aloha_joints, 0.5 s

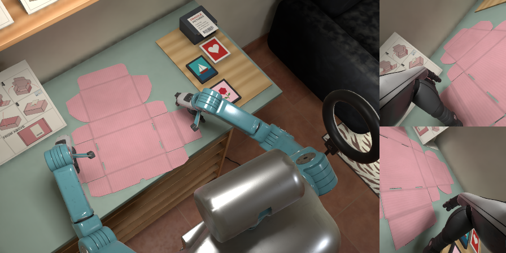R joints 38 20 -29 108 16 -97 16, 522 -189 916, -5 -19 -98, 97 21 -9, 96, tips 15 -12 123, 21 106 124, 4 106 125. L joints 50 17 -16 77 25 -83 0, 623 244 916, -9 2 -100, -97 21 9, 72, tips 15 12 123, 15 -105 124, 6 -43 75. Torso joints 318. Base. Camera 10 235 2191, 33 -27 -90, -60 -80 3
[0.870, 0.294, -0.280, 1.343, 0.444, -1.453, 0.004, 0.75, 0.015, 0.012, 0.123, 0.015, -0.105, 0.124, 0.006, -0.043, 0.075, 0.668, 0.355, -0.501, 1.884, 0.279, -1.692, 0.282, 1.00, 0.015, -0.012, 0.123, 0.021, 0.106, 0.124, 0.004, 0.106, 0.125, 0.318, 0.000, 0.000, 0.000]

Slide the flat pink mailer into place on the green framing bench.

[0.916, 0.259, -0.295, 1.153, 0.434, -1.324, -0.046, 0.75, 0.015, 0.012, 0.123, 0.015, -0.106, 0.124, 0.006, -0.044, 0.075, 0.677, 0.334, -0.517, 1.742, 0.261, -1.570, 0.258, 1.00, 0.015, -0.012, 0.123, 0.021, 0.106, 0.124, 0.004, 0.106, 0.125, 0.318, 0.000, 0.000, 0.000]
